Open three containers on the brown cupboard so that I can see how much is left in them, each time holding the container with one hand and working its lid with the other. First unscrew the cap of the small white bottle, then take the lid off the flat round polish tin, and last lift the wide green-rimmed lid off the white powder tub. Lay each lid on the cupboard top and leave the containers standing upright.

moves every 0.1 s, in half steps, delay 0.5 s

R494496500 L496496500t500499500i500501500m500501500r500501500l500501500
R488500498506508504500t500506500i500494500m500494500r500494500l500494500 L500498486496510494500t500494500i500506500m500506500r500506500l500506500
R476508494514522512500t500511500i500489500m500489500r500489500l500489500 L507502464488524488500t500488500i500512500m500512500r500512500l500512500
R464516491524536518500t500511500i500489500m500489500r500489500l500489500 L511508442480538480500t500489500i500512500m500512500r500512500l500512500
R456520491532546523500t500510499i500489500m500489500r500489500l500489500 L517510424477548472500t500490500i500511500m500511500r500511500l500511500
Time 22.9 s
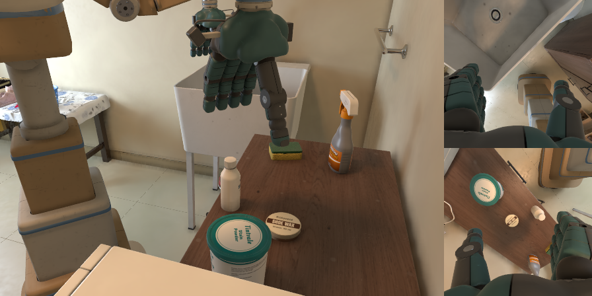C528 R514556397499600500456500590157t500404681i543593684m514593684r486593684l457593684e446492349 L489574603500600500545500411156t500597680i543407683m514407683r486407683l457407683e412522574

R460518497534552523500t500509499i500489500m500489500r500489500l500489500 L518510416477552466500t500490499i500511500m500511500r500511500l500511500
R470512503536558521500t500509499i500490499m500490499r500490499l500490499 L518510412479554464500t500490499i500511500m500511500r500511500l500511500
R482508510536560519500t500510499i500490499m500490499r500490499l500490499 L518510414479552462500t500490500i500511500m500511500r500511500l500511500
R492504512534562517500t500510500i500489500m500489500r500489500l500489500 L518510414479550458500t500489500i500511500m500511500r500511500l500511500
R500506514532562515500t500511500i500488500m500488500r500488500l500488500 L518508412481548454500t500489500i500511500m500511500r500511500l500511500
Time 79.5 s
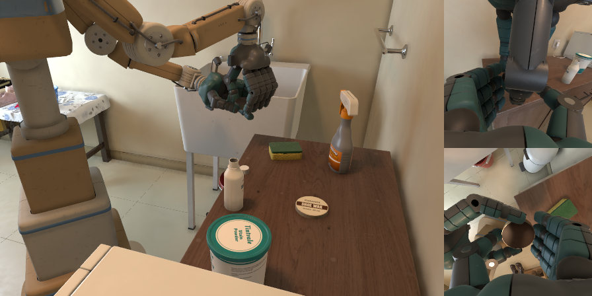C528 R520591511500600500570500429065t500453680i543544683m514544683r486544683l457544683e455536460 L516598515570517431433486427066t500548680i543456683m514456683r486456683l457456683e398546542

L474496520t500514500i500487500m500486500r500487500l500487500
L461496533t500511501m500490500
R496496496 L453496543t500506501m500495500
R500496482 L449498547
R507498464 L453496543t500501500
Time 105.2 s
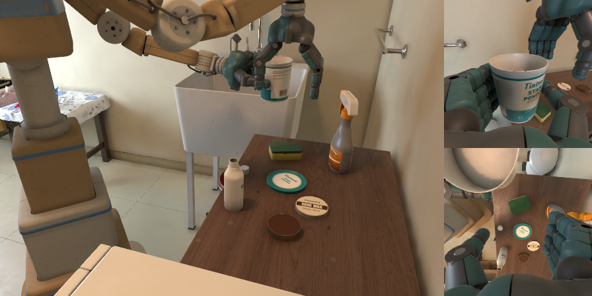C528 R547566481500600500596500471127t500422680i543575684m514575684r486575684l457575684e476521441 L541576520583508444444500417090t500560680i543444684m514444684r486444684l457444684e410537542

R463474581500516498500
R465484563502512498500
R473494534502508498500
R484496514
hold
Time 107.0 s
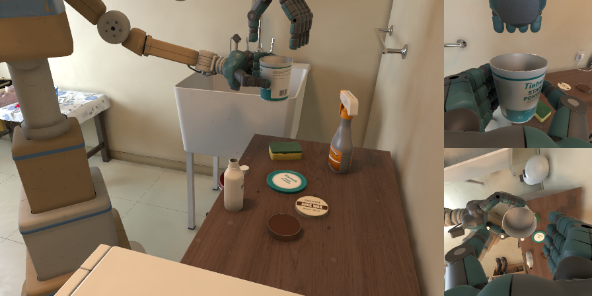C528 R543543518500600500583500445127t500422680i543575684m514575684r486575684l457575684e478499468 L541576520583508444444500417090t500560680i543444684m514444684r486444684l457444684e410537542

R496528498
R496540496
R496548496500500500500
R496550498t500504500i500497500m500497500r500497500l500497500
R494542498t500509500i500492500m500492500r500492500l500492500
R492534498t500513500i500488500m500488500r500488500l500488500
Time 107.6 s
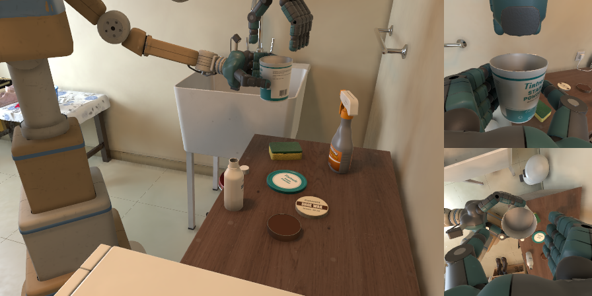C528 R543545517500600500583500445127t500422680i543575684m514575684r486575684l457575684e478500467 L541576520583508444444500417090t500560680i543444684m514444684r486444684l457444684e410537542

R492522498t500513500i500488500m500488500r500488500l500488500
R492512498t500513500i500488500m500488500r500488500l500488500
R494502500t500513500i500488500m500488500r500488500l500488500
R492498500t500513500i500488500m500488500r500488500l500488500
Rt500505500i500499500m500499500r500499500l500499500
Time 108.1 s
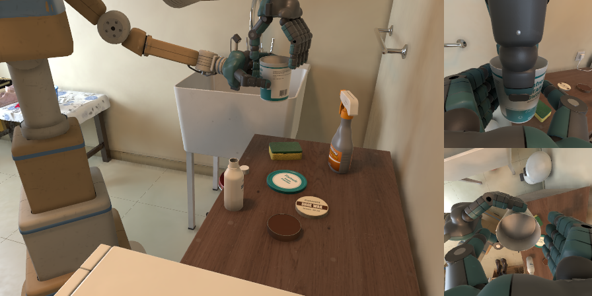C528 R544559517500600500583500445118t500426680i543570684m514570684r486570684l457570684e476504467 L541576520583508444444500417090t500560680i543444684m514444684r486444684l457444684e410537542

Rt500514500i500497500m500497500r500497500l500497500
Rt500523499i500493500m500494500r500494500l500493500
Rt500525499i500491500m500491500r500491500l500491500
Rt500526498i500489500m500489500r500489500l500489500
Rt500525498r500488500
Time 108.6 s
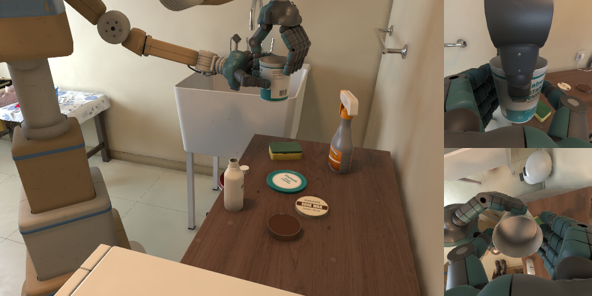C528 R544562517500600500583500445094t500437680i543557684m514557684r486557684l457557684e475505467 L541576520583508444444500417090t500560680i543444684m514444684r486444684l457444684e410537542

L490490498t500479498i500511499m500511499r500511499l500510499
Lt500493500i500504500m500504500r500504500l500503500
L488490500t500501500i500499500m500499500r500499500l500499500
L490490500t500501500i500499500m500499500r500499500l500499500
Lt500501500i500498500m500498500r500498500l500498500
L490492500t500502500i500498500m500498500r500498500l500498500
L486492502t500505500i500494500m500494500r500495500l500495500
L478490508t500512500i500488500m500490500r500490500l500490500
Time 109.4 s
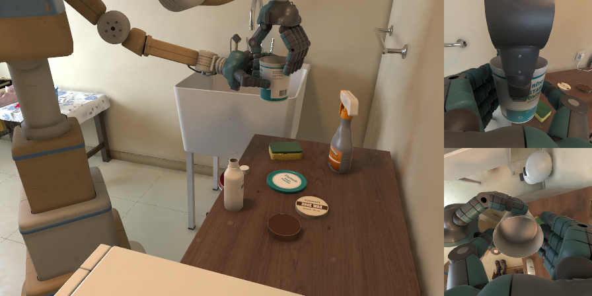C528 R543562517500600500583500445092t500440680i543558684m514558684r486558684l457558684e475505467 L541576520583508444444500417092t500561680i543443683m514443683r486443683l457443683e410537542

L468488515t500516500i500485500m500486500r500486500l500486500
L454486525t500512500i500489500
R492492496 L443482533t500507500
R494494484 L439480539
R499500468 L439480537t500501500
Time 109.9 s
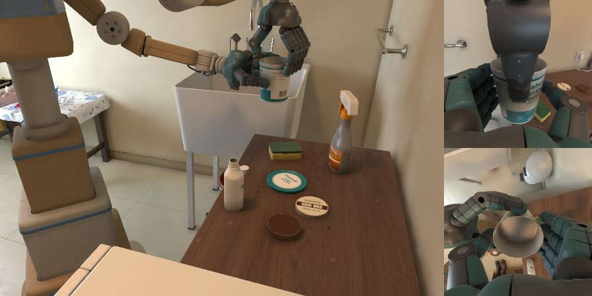C528 R544563517500600500583500445093t500440680i543558684m514558684r486558684l457558684e475505467 L540576520583508444444500417104t500566680i543437684m514437684r486437684l457437684e408539542

R503510440 L451484529
R506514416 L466488519
R504518398 L482492510
R502518394 L492494502
R496520392 L496494498
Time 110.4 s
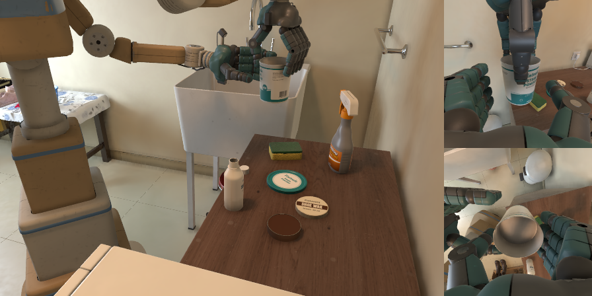C528 R544563515500600500583500445092t500440680i543558684m514558684r486558684l457558684e475506466 L528573529583509445444500417125t500577680i543426684m514426684r486426684l457426684e396548542

R492518392
R488516390
R484514390
R482514390 L496496502
R478514390498500502500
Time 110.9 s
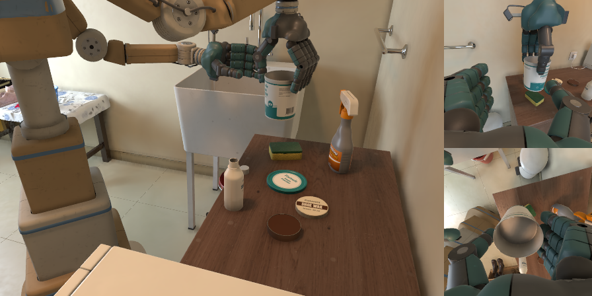C528 R545569491501600500583500445092t500440680i543558684m514558684r486558684l457558684e475519450 L522571532583508444444500417125t500577680i543426684m514426684r486426684l457426684e389552543

R476514392
R474512392
R472512391
R470510391
R468510391
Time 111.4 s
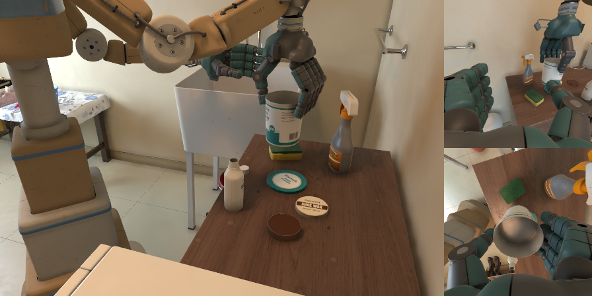C528 R542575461501600501583500445092t500440680i543558684m514558684r486558684l457558684e471530425 L522571532582508444444500417125t500577680i543426684m514426684r486426684l457426684e389552543

R466510393
R464510393
R462510395
R460508395
R458508395498500502500
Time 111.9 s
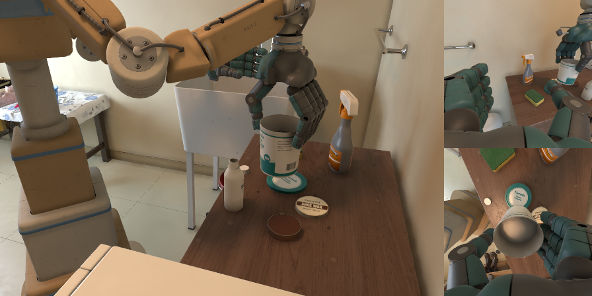C528 R535580428500600500583500445092t500440680i543558684m514558684r486558684l457558684e460532393 L522571532582508444444500417125t500577680i543426684m514426684r486426684l457426684e389551544

R458508395
R456510397
R454510399
R452510401
R454512403
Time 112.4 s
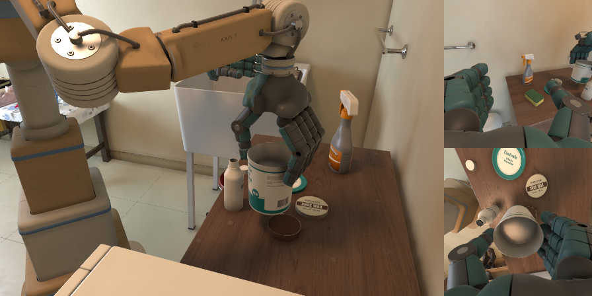C528 R526584402500600500583500445092t500440680i543558684m514558684r486558684l457558684e450525371 L522571532582508444444500417125t500577680i543426684m514426684r486426684l457426684e389551544

R456518411
R463526431
R473532455
R484530480
R492524494
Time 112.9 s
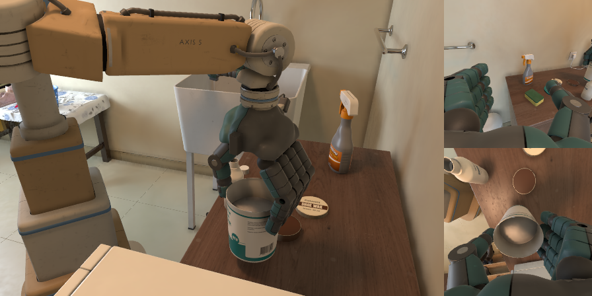C528 R515589374500600499583500445092t500440680i543558684m514558684r486558684l457558684e437510351 L522571532582508444444500417125t500577680i543426684m514426684r486426684l457426684e389551544

R498512502
R496506502
hold
hold
hold
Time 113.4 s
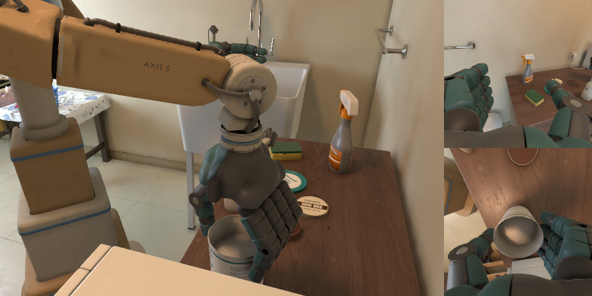C528 R508598360500600499583500444092t500440680i543558684m514558684r486558684l457558684e430505346 L522571532583508444444500417125t500577680i543426684m514426684r486426684l457426684e389551544

hold
L498496500
hold
hold
R498504500t500513500i500494500m500494500r500494500l500494500
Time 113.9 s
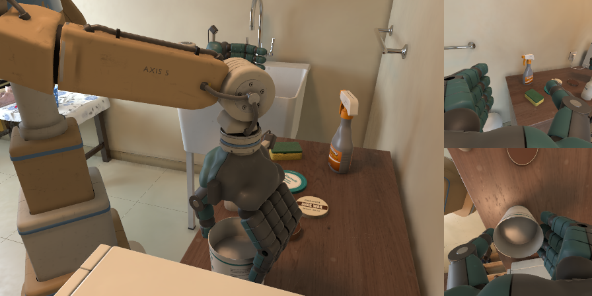C528 R508599360500600499583499445092t500440680i543558684m514558684r486558684l457558684e430508347 L522571532583508444444500417125t500577680i543426684m514426684r486426684l457426684e390551544

Rt500501500i500501500m500501500r500501500l500501500
Rt500499500
Rt500499500i500502500m500502500r500502500l500502500
Rt500499500i500502500m500502500r500502500l500502500
Rt500498500i500503500m500503500r500503500l500503500
R494492502t500492500i500508500m500509500r500509500l500508500
R494488502t500484500i500513500m500513500r500514500l500513500
R496478500i500513500m500513500r500513500l500513500
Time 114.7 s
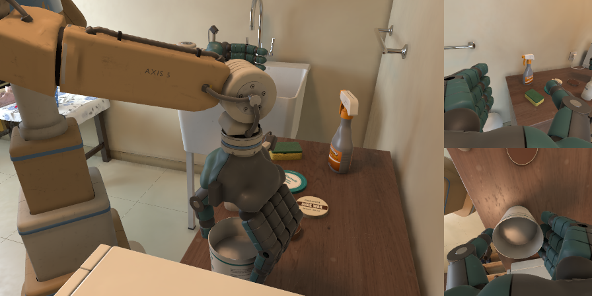C528 R509600360500600499583500445096t500437680i543559684m514559684r486559684l457559684e430508347 L522571532583508444444500417125t500577680i543426684m514426684r486426684l457426684e390551544

R496466500t500491501
R496448500t500496500
R496432500
R496420500
R496418500
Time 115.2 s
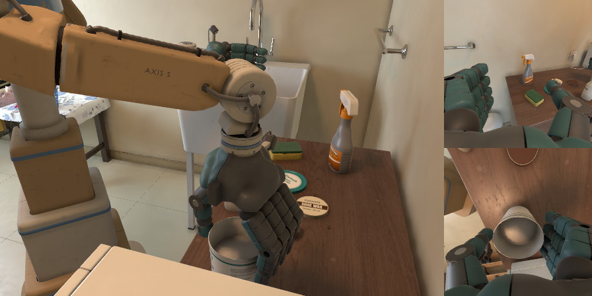C528 R508599360500600499583500444116t500428680i543570684m514570684r486570684l457570684e430508347 L522571532583508444444500417125t500577680i543426684m514426684r486426684l457426684e389551544

R496432500
R496452500500500502500
R496472500
hold
hold
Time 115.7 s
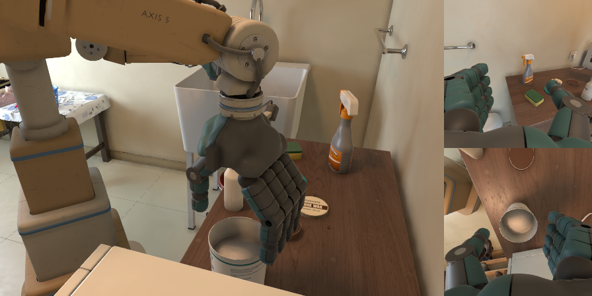C528 R509581360500600499583499445128t500422680i543575684m514575684r486575684l457575684e432486341 L522571532582508444444500417125t500577680i543426684m514426684r486426684l457426684e389551544

hold
hold
hold
hold
hold
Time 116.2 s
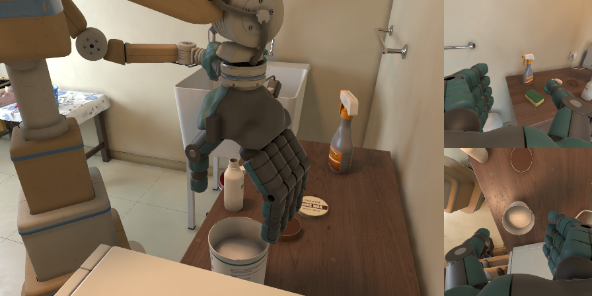C528 R509575360499600499583500445128t500422680i543575684m514575684r486575684l457575684e434478341 L522571532583508444444500417125t500577680i543426684m514426684r486426684l457426684e389551544

hold
hold
hold
hold
hold
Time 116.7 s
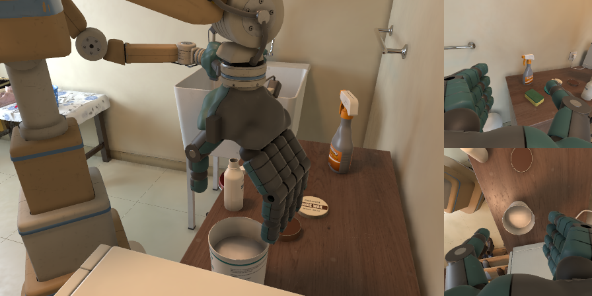C528 R509575360499600499583500445128t500422680i543575684m514575684r486575684l457575684e434478341 L522571532583508444444500417125t500577680i543426684m514426684r486426684l457426684e389551544

hold
hold
hold
hold
hold
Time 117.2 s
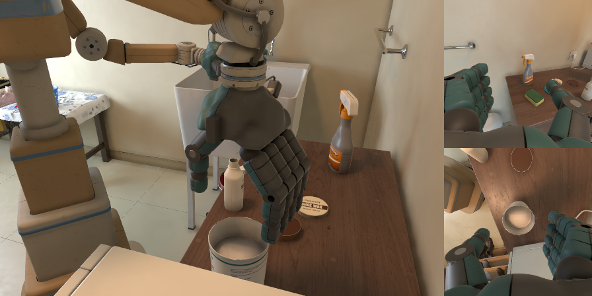C528 R509575360499600499583500445128t500422680i543575684m514575684r486575684l457575684e434478341 L522571532583508444444500417125t500577680i543426684m514426684r486426684l457426684e389551544

done
